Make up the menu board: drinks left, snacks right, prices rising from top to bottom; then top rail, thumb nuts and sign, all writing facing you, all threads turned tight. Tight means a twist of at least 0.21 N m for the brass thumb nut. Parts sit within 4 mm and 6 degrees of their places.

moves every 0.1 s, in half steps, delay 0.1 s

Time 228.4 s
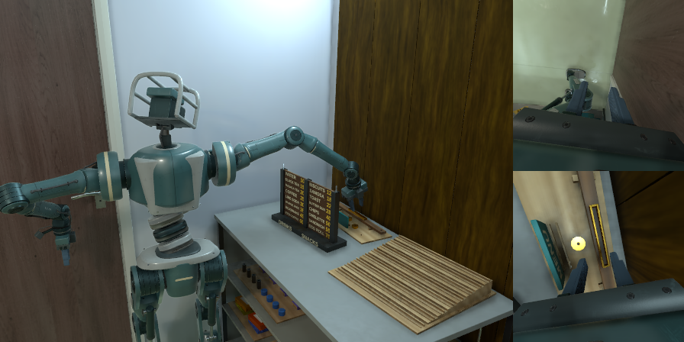C519 R617709733523593528586467539039e539620715 L310730656500600501468499595036e304635592

R500504518500504500500
R501512533500506500500
R506532527
R513550514
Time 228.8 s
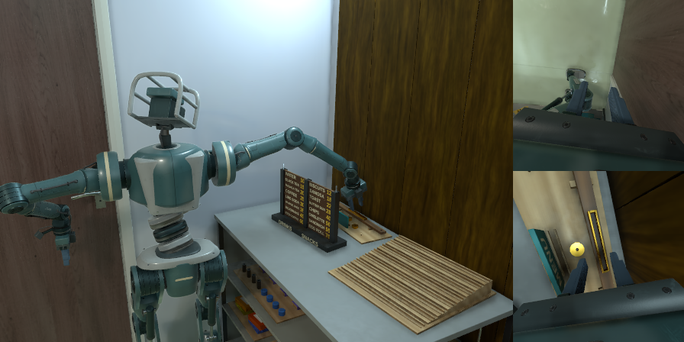C519 R617710737523593528587467537039e539621715 L310730656500600501468499595036e304635592

R516550507
R513540505
R511532504
R511528502
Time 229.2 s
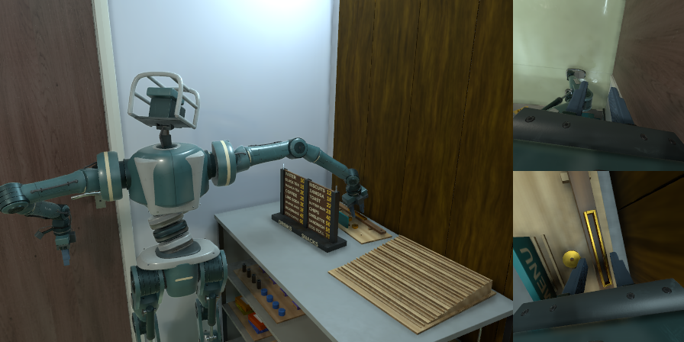C519 R620720739524593528587467536039e542632711 L310730656500600501468499595036e304635592

R507516503
R502504502
hold
R498500500500500500461
